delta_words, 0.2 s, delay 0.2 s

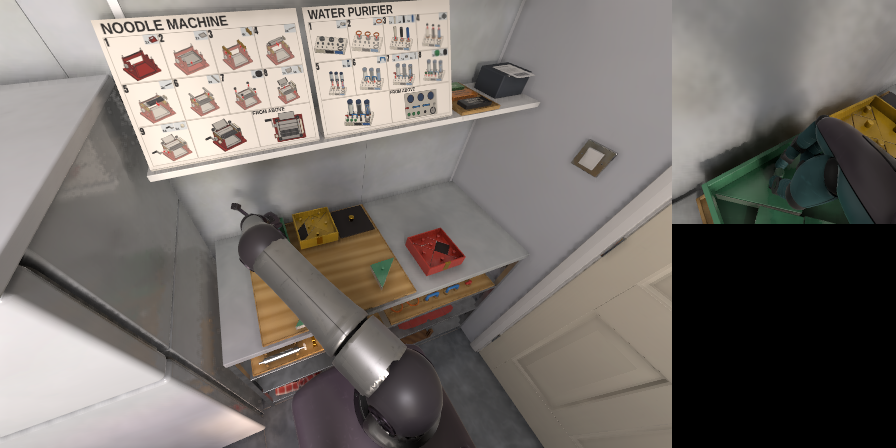R -294 820 726, -35 91 23, 55 0 84, 2, tips 16 34 125, 16 57 126, 6 44 68, -10 41 61, -21 40 55. Base. Camera 1698, 0 74 67, 100 0 0

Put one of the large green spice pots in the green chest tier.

R right 1 up 12 tipaway 0 open 12t500490500i499511499m500500502r500500502l500500502 B500500500
